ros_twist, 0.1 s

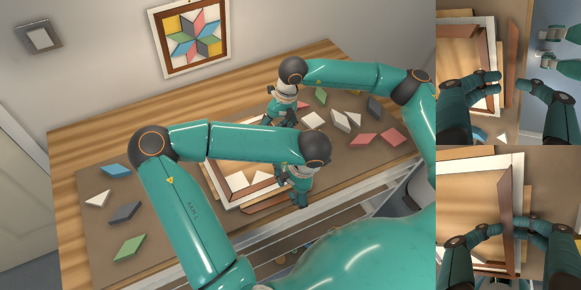R 522 -74 41, 0 12 -99, 0 -99 -12, 14, tips 0 -17 129, 12 14 131, -12 14 131. L 327 -2 65, 15 0 -99, -99 4 -15, 21, tips 0 20 129, 12 -18 131, -12 -18 131. Base. Camera 42 270 778, 56 -18 -81, -39 -92 -6

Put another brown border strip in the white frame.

right_twist: {linear: {x: -0.006, y: -0.002, z: -0.025}, angular: {x: 0.00, y: 0.00, z: 0.00}}
right_gripper: {position: 0.000}
right_thumb: {thumb_x: 0.000, thumb_y: 0.000, thumb_z: 0.000}
right_index: {index_x: 0.000, index_y: 0.000, index_z: 0.000}
right_middle: {middle_x: 0.000, middle_y: 0.000, middle_z: 0.000}
left_twist: {linear: {x: 0.000, y: 0.000, z: 0.000}, angular: {x: 0.00, y: 0.00, z: 0.00}}
left_gripper: {position: 0.021}
left_thumb: {thumb_x: 0.000, thumb_y: 0.000, thumb_z: 0.000}
left_index: {index_x: 0.000, index_y: 0.000, index_z: 0.000}
left_middle: {middle_x: 0.000, middle_y: 0.000, middle_z: 0.000}
cmd_vel: {linear: {x: 0.000, y: 0.000}, angular: {z: 0.00}}
